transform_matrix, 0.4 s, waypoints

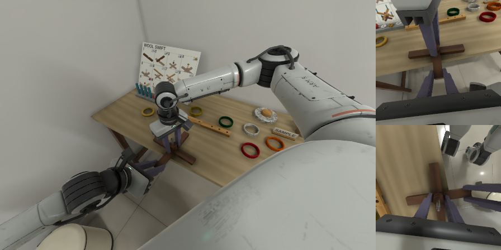R 431 -146 32, 1 1 -100, -15 99 1, 41. L 389 -57 19, 29 -60 -74, -90 -44 0, 29. Base. Head -32 47. Camera 138 -42 492, 58 -36 -73, -52 -85 0
right matrix: -0.988 -0.152 0.006 0.431 -0.152 0.988 0.006 -0.146 -0.006 0.005 -1.000 0.032; gripper: 0.041
left matrix: 0.324 -0.900 0.291 0.389 -0.671 -0.435 -0.601 -0.057 0.667 0.000 -0.745 0.019; gripper: 0.029
base: 0.000 0.000 0.000
head: -0.550 0.818

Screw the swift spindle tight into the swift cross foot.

right matrix: -0.986 -0.164 0.006 0.431 -0.164 0.986 0.006 -0.146 -0.006 0.005 -1.000 0.032; gripper: 0.001
left matrix: 0.324 -0.900 0.291 0.389 -0.670 -0.435 -0.602 -0.057 0.668 0.000 -0.744 0.020; gripper: 0.021
head: -0.548 0.818
